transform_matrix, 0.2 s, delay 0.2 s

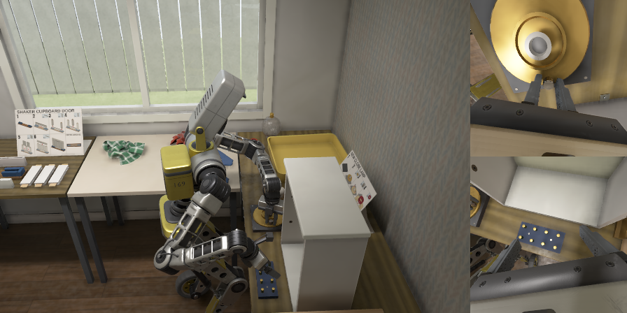R 187 -437 161, 55 15 -82, 26 -97 0, 110. L 316 -112 42, 0 0 -100, 81 -59 0, 26. Base. Camera -136 -1310 1231, 20 81 -55, 97 -24 -1
right matrix: 0.791 0.258 0.555 0.187 0.212 -0.966 0.148 -0.437 0.574 0.001 -0.819 0.161; gripper: 0.110
left matrix: 0.590 0.807 -0.001 0.316 0.807 -0.590 0.000 -0.112 -0.001 -0.001 -1.000 0.042; gripper: 0.026
base: 0.000 0.000 0.000

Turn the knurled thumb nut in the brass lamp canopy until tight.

right matrix: 0.791 0.258 0.555 0.188 0.211 -0.966 0.148 -0.437 0.574 0.000 -0.819 0.162
left matrix: 0.590 0.808 -0.001 0.316 0.808 -0.590 0.000 -0.112 -0.001 -0.001 -1.000 0.042; gripper: 0.011
